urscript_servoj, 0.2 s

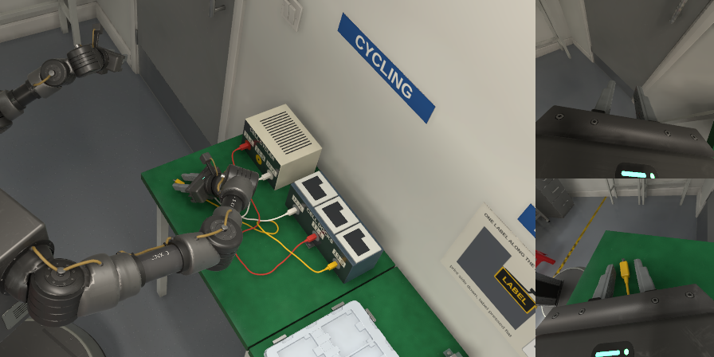R joints 73 24 -86 55 -53 39 -150, 628 -102 17, -8 82 -57, 100 9 0, 34. L joints 48 19 -27 88 -10 -79 -132, 770 284 170, 80 23 -55, 27 -96 0, 34. Torso joints 680. Base. Camera -216 -777 1486, 55 27 -79, 59 -80 14
servoj([1.2659, 0.4263, -1.5036, 0.9513, -0.9279, 0.6884, -2.6236]) # right
rq_move(177) # right
servoj([0.8463, 0.3286, -0.4796, 1.5376, -0.1743, -1.3872, -2.2985]) # left
rq_move(177) # left
set_torso([0.680])
set_base([0.000, 0.000, 0.0000])

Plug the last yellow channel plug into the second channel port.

servoj([1.2661, 0.4257, -1.5042, 0.9501, -0.9278, 0.6892, -2.6240]) # right
rq_move(255) # right
set_base([0.000, 0.000, 0.0005])
